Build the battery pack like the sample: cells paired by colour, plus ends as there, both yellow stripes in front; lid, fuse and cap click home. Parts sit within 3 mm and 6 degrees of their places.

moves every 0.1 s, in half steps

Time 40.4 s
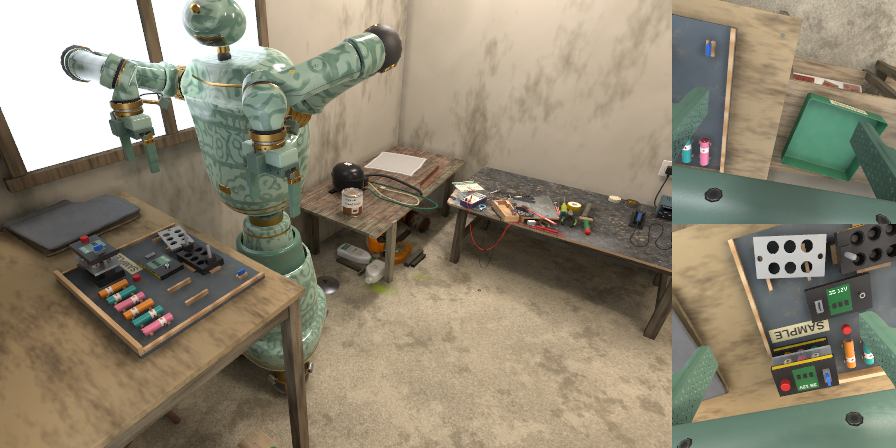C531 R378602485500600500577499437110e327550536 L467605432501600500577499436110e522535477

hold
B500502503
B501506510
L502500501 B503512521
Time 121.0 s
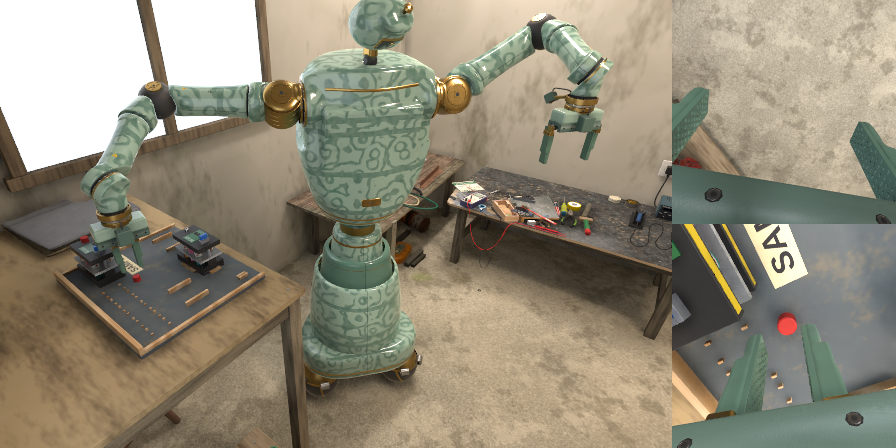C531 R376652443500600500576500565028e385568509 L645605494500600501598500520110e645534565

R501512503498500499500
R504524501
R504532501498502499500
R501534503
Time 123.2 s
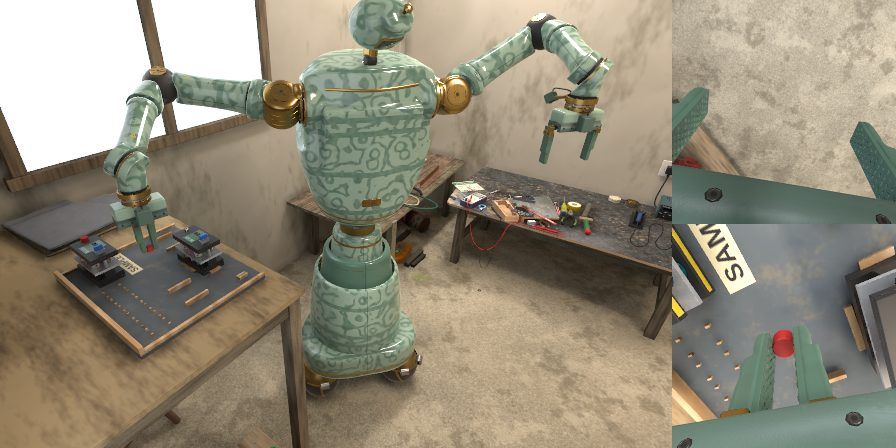C531 R387643454499600498577502564016e385560521 L645605494500600501598499520110e645534565

R576470572501500498500
R573472569
R555480553e510482543
R535488534
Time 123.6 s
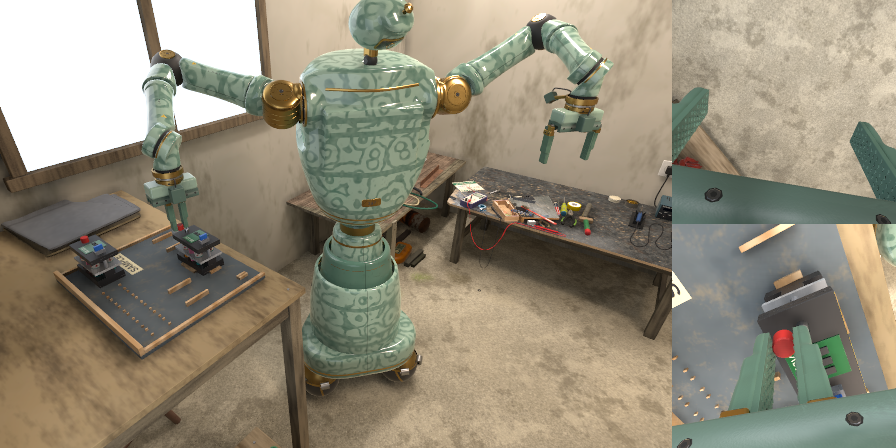C531 R401637468499600498577502564016e387553533 L646605495500600501598499520110e645534565

R518496516
hold
hold
hold
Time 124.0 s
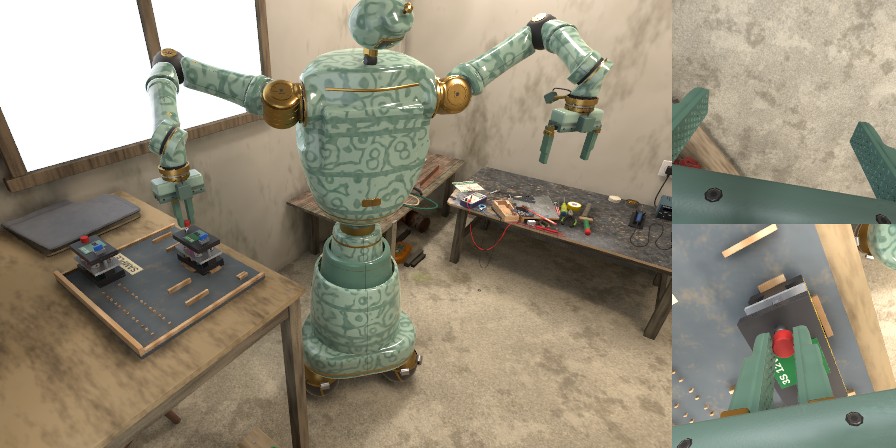C531 R404637470500600499577501564016e388553535 L645605494500600501598500520110e645534565

R496504501
R494508500500498500500
R494514498
R496516499
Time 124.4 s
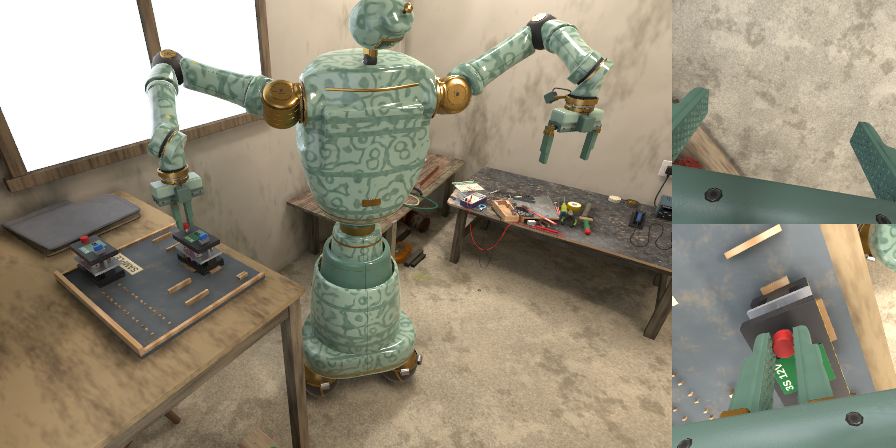C531 R403639469500600499576501565016e387553534 L645605494500600501598500520110e645534565

R497518501
R499522502
R497522501
R497518501
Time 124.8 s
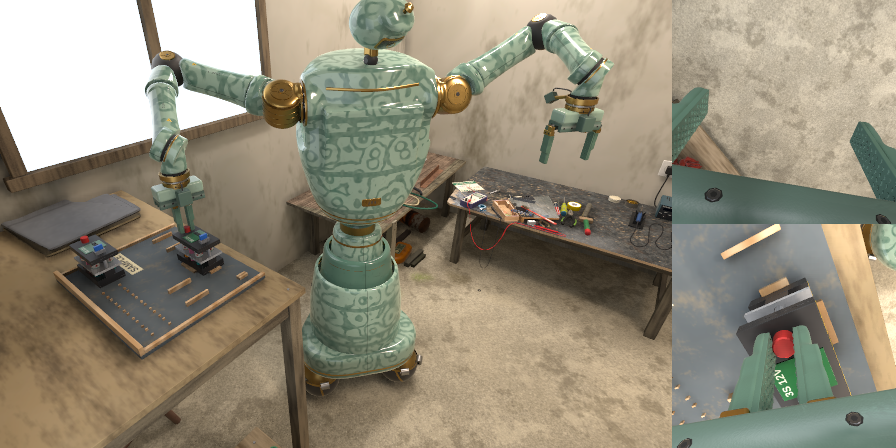C531 R403641469500600498576501565016e387554533 L646605495500600500598500520110e645534565

R497518501
hold
hold
R497510503
R497504503502500501510
